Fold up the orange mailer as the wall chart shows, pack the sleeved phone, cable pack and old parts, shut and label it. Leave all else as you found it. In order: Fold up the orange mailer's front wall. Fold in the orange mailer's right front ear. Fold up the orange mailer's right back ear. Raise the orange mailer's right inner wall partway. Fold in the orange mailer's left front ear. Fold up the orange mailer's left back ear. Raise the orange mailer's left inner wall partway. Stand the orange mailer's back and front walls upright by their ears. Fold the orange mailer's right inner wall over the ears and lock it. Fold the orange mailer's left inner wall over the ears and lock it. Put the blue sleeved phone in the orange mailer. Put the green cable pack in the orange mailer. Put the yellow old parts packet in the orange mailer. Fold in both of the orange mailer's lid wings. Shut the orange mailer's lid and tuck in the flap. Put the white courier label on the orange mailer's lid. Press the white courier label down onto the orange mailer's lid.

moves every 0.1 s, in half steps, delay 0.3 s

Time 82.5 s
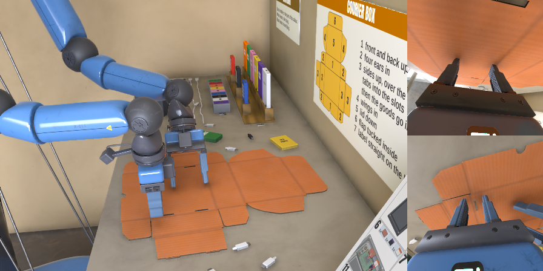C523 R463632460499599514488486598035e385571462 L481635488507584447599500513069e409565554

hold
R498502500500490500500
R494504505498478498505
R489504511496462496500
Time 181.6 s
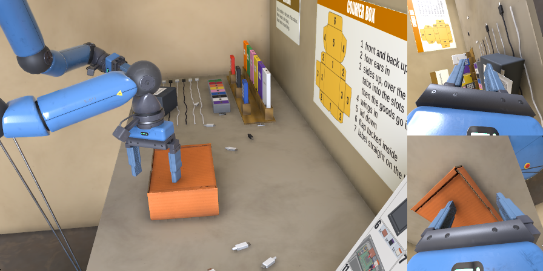C523 R464621475501600500408501540094e388569448 L433606625581538455477591534046e368569575

L490544519
L499540506500498502500
L500524500
L500508500
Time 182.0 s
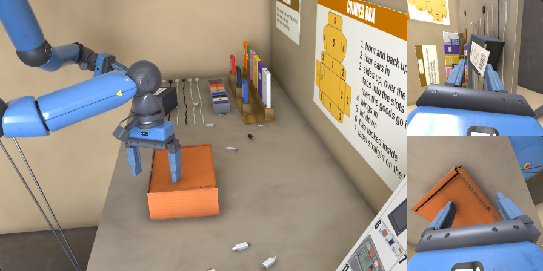C523 R464621475501600500408501540094e388569448 L423611641586540467463592515046e365565584

hold
L502500500
hold
hold
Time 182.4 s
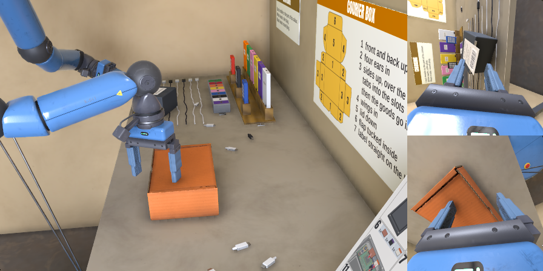C523 R464621475501600500408501540094e388569448 L423616642586540468462591515046e365564587

L502500500
hold
L502500500
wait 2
R490490499502506502500 L515500493498500500500
R487476495502508502484 L529502487
R511470487506494501500 L535502485
R538476478510478499465 L531500487500500500460
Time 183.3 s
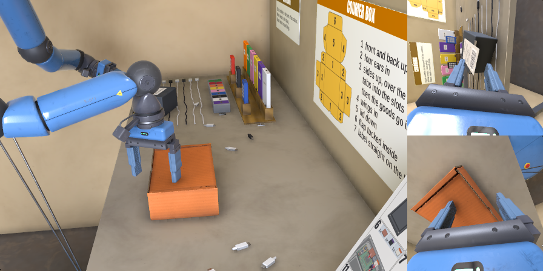C523 R464621475501600500408501540094e388569448 L423616642586541468462591515046e366564587

R554482473512466497500 L519500490500500500460
R560486470512462497460 L506500495500500500460
R562486470512460497460
R560486470512462497463 L500500500
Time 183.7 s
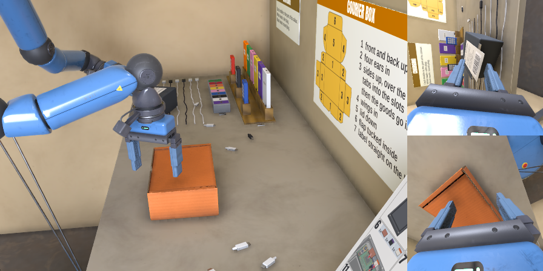C523 R466616472500600504406499535094e390569447 L430617639585540467462591514046e368565584

R548490475512468497500 L500500500500500500467
R536492481508476497500
R519496490504486498500
R506498497
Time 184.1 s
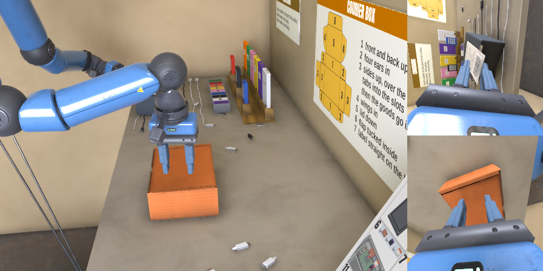C523 R479613466500599514400499507037e401565445 L430617639585540467462591514019e368565584

hold
hold
hold
hold
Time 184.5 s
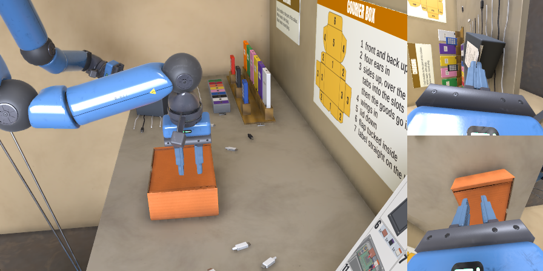C523 R484612463499598518400500495028e406562444 L431617639586540467462591514000e368565584

L500482500500502502500
L500460500
L498440500
L500430498
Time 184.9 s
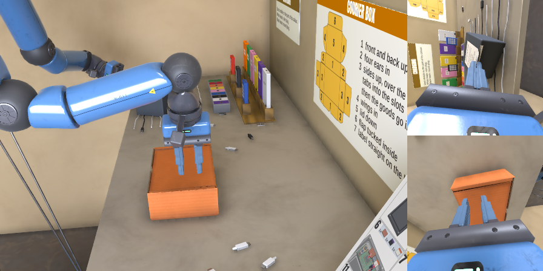C523 R484612463499598518400500495028e406563444 L431617639586540467462592514000e368565584

L515436485500498500500
L535452465500498502500
L563472442500496502500
L584488426500494502500
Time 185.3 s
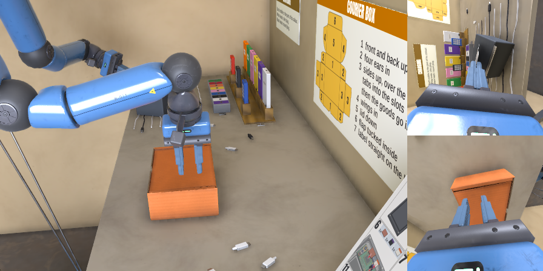C523 R484612463499598518400500495028e406563444 L431605639585541467461591515000e367567581

L589496417500494502500
L589498415500494502500
L589500415502492504500
L587498418502492504500
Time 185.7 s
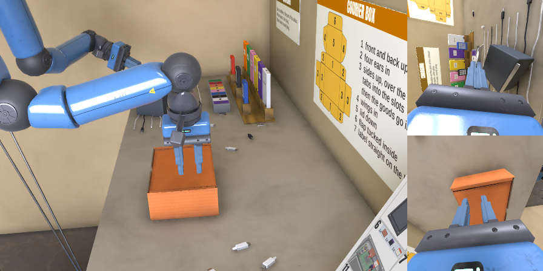C523 R484612463499598518400500495028e406563444 L443598627585543470459590514000e369570569

L580498414500494502500
L572500411500492502500
L553500401500492502500
L532500391500492502500
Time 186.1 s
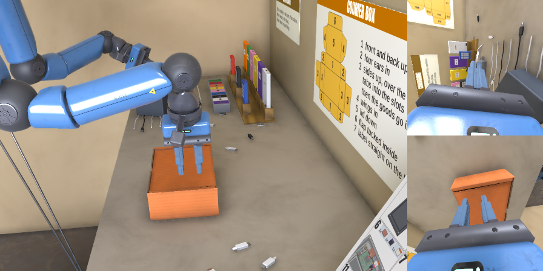C523 R484612463499598518400500495028e406563444 L463598609585546475455589513000e368572557

L513502384500490502500
L501502379500490502500
L497502378500492502500
L497502380500492502500
